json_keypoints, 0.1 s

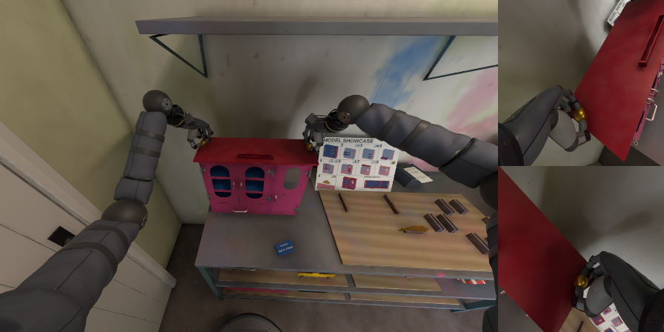R 653 -215 1190, -1 0 -100, 97 24 -1, 10, tips 17 29 106, 18 64 108, 7 45 63, -10 43 56, -22 42 51. L 661 197 1189, 0 0 -100, -83 56 0, 10, tips 18 -30 106, 18 -64 108, 7 -45 63, -10 -43 56, -22 -41 51. Base. Camera 135 3 1572, 73 2 -68, 3 -100 0
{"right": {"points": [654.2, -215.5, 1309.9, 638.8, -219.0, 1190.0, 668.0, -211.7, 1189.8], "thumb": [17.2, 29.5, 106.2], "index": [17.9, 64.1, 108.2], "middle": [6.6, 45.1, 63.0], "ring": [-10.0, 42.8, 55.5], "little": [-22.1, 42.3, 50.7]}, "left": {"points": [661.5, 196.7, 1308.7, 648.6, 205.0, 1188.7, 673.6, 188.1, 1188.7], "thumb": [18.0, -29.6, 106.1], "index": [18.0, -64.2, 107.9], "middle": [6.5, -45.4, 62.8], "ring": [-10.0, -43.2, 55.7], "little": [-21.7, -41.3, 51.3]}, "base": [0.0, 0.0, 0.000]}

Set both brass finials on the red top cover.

{"right": {"points": [650.4, -216.0, 1307.6, 639.9, -213.4, 1187.7, 659.5, -217.4, 1187.6], "thumb": [17.8, 35.9, 103.6], "index": [19.7, 54.4, 103.9], "middle": [6.6, 44.8, 62.9], "ring": [-10.1, 42.6, 55.7], "little": [-21.5, 41.9, 51.1]}, "left": {"points": [659.8, 195.4, 1306.5, 654.2, 204.1, 1186.5, 664.5, 186.9, 1186.5], "thumb": [18.3, -35.1, 103.7], "index": [18.9, -55.0, 104.2], "middle": [6.6, -45.0, 63.2], "ring": [-10.4, -42.7, 55.6], "little": [-21.3, -41.3, 51.4]}}
